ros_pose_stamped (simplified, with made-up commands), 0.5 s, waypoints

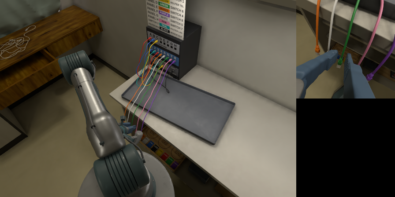R 290 339 687, 65 18 -74, 24 -97 -2, 23. Base. Camera -10 -210 1681, 40 49 -77, 70 -71 -9
pose: {position: {x: 0.2898, y: 0.3387, z: 0.6873}, orientation: {x: -0.926, y: -0.109, z: -0.357, w: 0.054}}
gripper: {position: 0.0228}
base: {forward: 0.0000, left: 0.0000, turn_left: 0.000}

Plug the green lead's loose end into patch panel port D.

pose: {position: {x: 0.2930, y: 0.3448, z: 0.6824}, orientation: {x: -0.926, y: -0.109, z: -0.357, w: 0.054}}
base: {forward: 0.0001, left: -0.0003, turn_left: 0.000}
